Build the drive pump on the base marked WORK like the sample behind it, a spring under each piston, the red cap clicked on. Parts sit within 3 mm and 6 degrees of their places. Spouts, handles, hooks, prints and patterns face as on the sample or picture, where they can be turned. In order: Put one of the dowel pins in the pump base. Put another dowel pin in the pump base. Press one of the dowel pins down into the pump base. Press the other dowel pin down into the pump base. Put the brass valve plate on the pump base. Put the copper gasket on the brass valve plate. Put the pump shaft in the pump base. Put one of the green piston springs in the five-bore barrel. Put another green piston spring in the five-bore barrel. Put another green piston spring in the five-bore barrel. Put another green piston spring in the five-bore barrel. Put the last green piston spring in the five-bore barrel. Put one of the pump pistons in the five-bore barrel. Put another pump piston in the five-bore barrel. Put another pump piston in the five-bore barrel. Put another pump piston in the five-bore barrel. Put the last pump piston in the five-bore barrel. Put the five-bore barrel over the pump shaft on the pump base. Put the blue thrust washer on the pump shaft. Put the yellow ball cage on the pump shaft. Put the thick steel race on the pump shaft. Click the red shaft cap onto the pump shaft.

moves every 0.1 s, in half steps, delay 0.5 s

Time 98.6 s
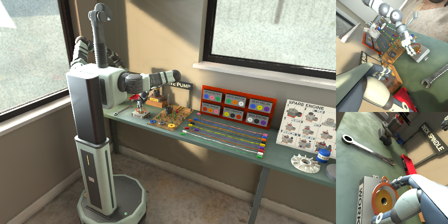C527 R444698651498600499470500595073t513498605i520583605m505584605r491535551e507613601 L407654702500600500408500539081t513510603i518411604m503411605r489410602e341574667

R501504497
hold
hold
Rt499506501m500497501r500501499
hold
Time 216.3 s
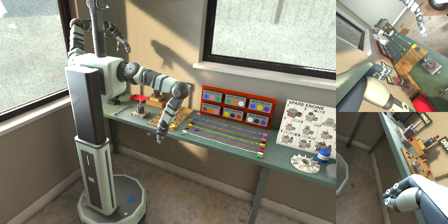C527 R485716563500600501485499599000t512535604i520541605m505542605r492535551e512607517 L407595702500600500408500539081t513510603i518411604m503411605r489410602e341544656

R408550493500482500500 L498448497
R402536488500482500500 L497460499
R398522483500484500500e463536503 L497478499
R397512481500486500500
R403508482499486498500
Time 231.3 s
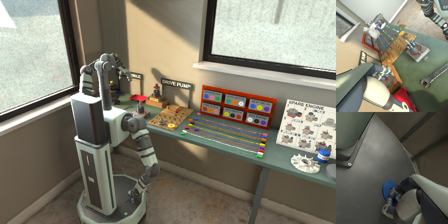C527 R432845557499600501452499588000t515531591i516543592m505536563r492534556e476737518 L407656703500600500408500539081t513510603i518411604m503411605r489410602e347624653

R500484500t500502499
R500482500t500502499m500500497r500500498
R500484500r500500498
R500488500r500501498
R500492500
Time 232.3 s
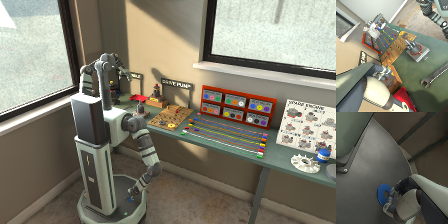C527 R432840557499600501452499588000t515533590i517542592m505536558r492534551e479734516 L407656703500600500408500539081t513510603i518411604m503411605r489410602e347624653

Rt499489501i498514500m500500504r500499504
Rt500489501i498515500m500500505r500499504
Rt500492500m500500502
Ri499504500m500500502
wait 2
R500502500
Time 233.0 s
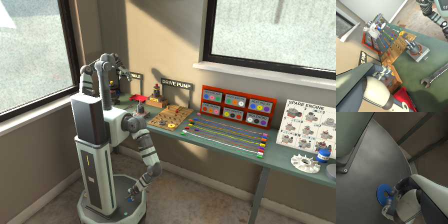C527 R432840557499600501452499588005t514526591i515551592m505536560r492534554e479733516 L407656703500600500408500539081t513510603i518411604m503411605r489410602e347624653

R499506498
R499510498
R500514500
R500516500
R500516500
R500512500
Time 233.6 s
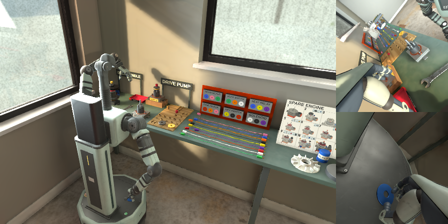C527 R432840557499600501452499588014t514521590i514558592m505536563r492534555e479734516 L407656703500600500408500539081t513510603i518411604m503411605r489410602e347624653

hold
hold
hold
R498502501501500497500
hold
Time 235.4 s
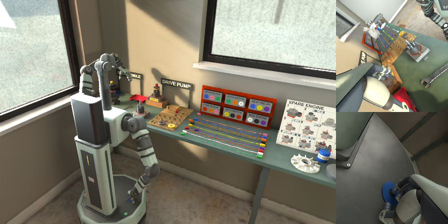C527 R432845557501600501452499588014t514521590i514558592m505536563r492534555e476737518 L407656703500600500408500539081t513510603i518411604m503411605r489410602e347624653

R528500495
R528500495
R528500495
R525500495 L498500497
R525500495
R527498496
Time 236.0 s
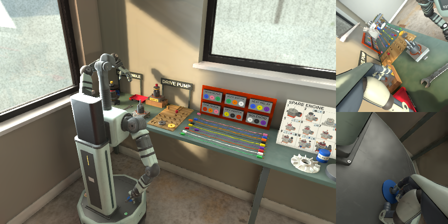C527 R434846557501600501452499588014t514521590i514558592m505536563r492534555e476737518 L407656703500600500408500539081t513510603i518411604m503411605r489410602e347624653

R528498495
R527500496
R528500495
R528500495
R525502495
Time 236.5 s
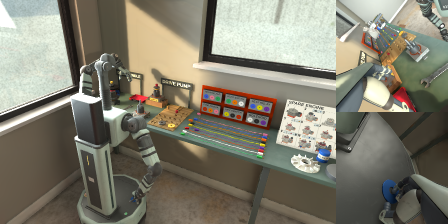C527 R441846555501600501452499588014t514521590i514558592m505536563r492534555e480735518 L407656702500600500408500539081t513510603i518411604m503411605r489410602e346624653

R521502495
R515500497
hold
hold
hold
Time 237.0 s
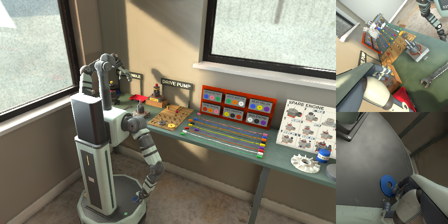C527 R448845554501600502452499588014t514521590i514558591m505536563r492534555e483733518 L407656702500600500408500539081t513510603i518411604m503411605r489410602e346624653

hold
R490492500
R481486501
R472488502
R470496502
R472506502
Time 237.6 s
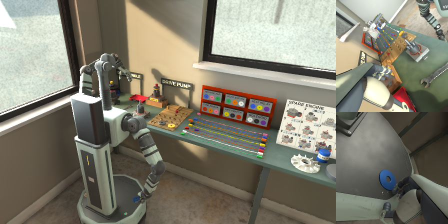C527 R451845554501600501452499588014t514521590i514558592m505536563r492534555e484732518 L407656702500600500408500539081t513510603i518411604m503411605r489410602e346624653

R480514502
R488510501
R496504501
hold
hold
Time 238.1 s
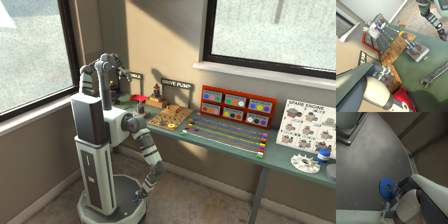C527 R446844554500600501452499588014t514521590i514558592m505536563r492534555e484732517 L407656702500600500408500539081t513510603i518411604m503411605r489410602e346624653

R506500505
R511500512
R515500514
R515498514
R517500515
R517500515
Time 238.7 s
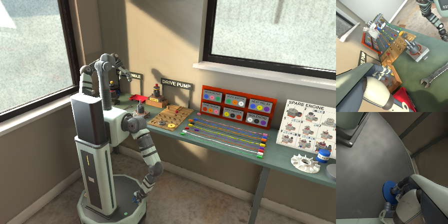C527 R444846555501600501452499588014t514521590i514558592m505536563r492534555e481734518 L407656702500600500408500539081t513510603i518411604m503411605r489410602e346624653

R519500514
R518500512
R518500509
R520500508i500501501
R521500505
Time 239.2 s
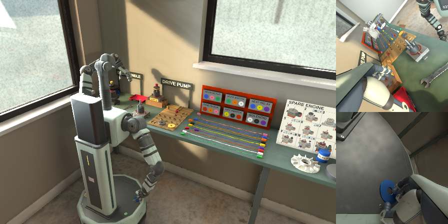C527 R447845558500600501452499588013t514521590i514558591m505536563r492534555e483734520 L407656702500600500408500539081t513510603i518411604m503411605r489410602e346624653

R518500502
R510500500
hold
hold
hold
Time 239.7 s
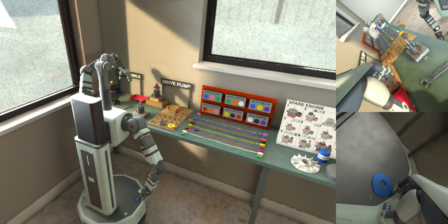C527 R452845561501600502452499588013t514521590i514558591m505536563r492534555e486733521 L407656702500600500408500539081t513510603i518411604m503411605r489410602e346624653

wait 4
R496488491
R495478482500502500500
R495476472
R494482470500504500500
R492484467
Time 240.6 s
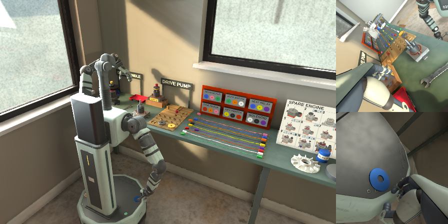C527 R454846562500600501452499588014t514521590i514558592m505536563r492534555e487733522 L407656702500600500408500539081t513510603i518411604m503411605r489410602e346624653

R492484467
R491486470500502500500
R494490473
R496494483
hold
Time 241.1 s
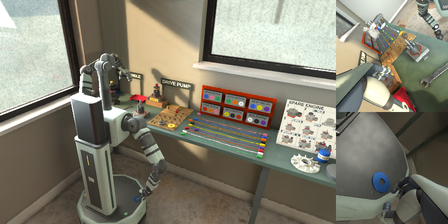C527 R453841557500600501453499588014t514521590i514558592m505536563r492534555e488729518 L407656702500600500408500539081t513510603i518411604m503411605r489410602e346624653

hold
hold
Rt503501501i500503501
Rt521512502i499514506m499500512r500499506
Rt537528496i501536505m498524538r499507528
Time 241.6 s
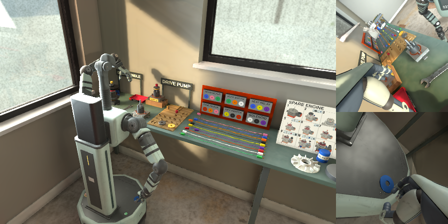C527 R452839550500600501455499589014t514521590i514558592m505536563r492534555e488727514 L407656702500600500408500539081t513510603i518411604m503411605r489410602e346624653

Rt537543484i504551493m498568537r496541544
Rt519549474i506542486m499585511r495579526
Rt497543473i507522487m500565488r495577500
Rt491525483i505508493
Rt492509494i503502499m501507495
Rt496497505i502496504m500480512r500495503
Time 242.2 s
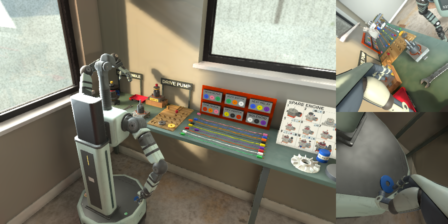C527 R452839550500600501455499589015t543537592i514584599m504546592r491534575e488727514 L407656702500600500408500539081t513510603i518411604m503411605r489410602e346624653

Rt494490512i502485512m500433510r502455515
Rt487485514i502481514m501414476r505420493
Rt481485511i502485510m501436453r505427459
Rm501476458r503461452
Rt491497500i500493503r501492471
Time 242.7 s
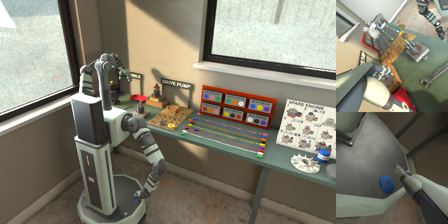C527 R452839550500600501455499589022t550585563i522617585m504623592r486617587e488727514 L407656702500600500408500539081t513510603i518411604m503411605r489410602e346624653

Rt497498500m500500494
Rt499498501m500500495r500501495
R500504500t500497501i500499501r500501496
R501510497m500501497
R501514497
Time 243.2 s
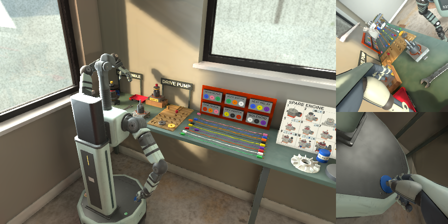C527 R452839550500600501455499589000t530568579i525597600m505533560r491531557e488727514 L407656702500600500408500539081t513510603i518411604m503411605r489410602e346624653

R502516496t499500500
R501514497
R501512497
R502508499
R500504500
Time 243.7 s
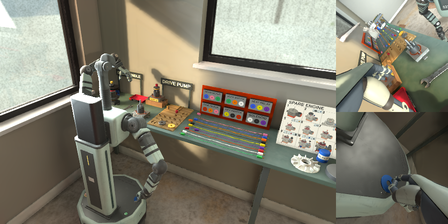C527 R452840549500600501455499589000t528565579i524593602m505534554r492532550e487727514 L407656702500600500408500539081t513510603i518411604m503411605r489410602e346624653

hold
hold
hold
R504500495
R508498490
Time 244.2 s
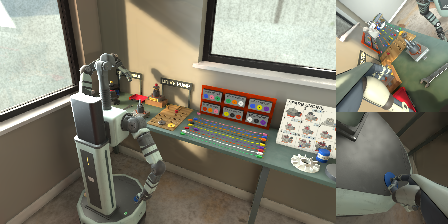C527 R452843549500600501455499589000t527566579i524593602m505534553r492532550e485730515 L407656702500600500408500539081t513510603i518411604m503411605r489410602e346624653

R510498486
R510500486
R511500488
R509500489
R508500487
R508500487
R511500488
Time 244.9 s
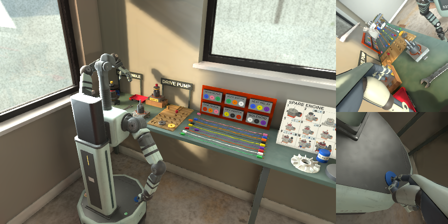C527 R453843547500600501455499589000t527566579i524593602m505534553r492532550e485729515 L407656702500600500408500539081t513510603i518411604m503411605r489410602e346624653

R511500488
R509500489
R508500487
R508498487
R508498487
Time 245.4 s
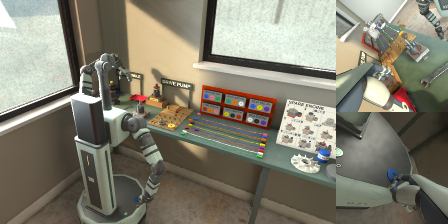C527 R456843544500600501455499589000t527566579i524593602m505534553r492532550e486728514 L407656702500600500408500539081t513510603i518411604m503411605r489410602e346624653

R509500489
R509500489
hold
hold
hold
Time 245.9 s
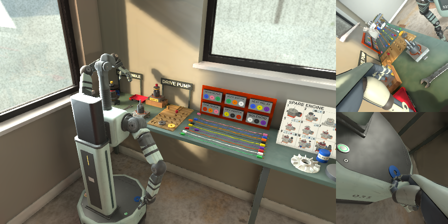C527 R458843541500600501455499589000t527566579i524593602m505534553r492532550e486728514 L407656702500600500408500539081t513510603i518411604m503411605r489410602e346624653

hold
Le513504501
hold
Le521502502
L500498500e526500502
Le528500502
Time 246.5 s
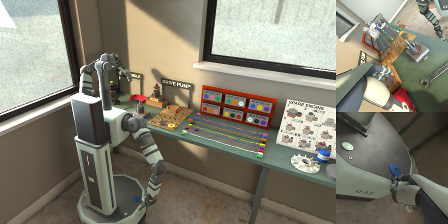C527 R460843539500600501455499589000t527566579i524593602m505534553r492532550e486727513 L407656702500600500408500539081t513510603i518411604m503411605r489410602e346624653

Le528502502
R500498500 L498498497e530500501
R500486500 L494488492e524496496
R499470498 L491472484
R500464500497508499500 L487454475
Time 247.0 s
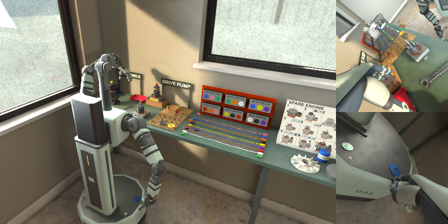C527 R460843539500600501455499589000t527566579i524593602m505534553r492532550e487727513 L407656702500600500408500539081t513510603i518411604m503411605r489410602e350624653

R497466502496518501500 L484442470
R495474506496528501500 L484444470
R493478507496534501500 L485450474
R493480507496536501500 L488462479
R491480508494536502500 L491470484
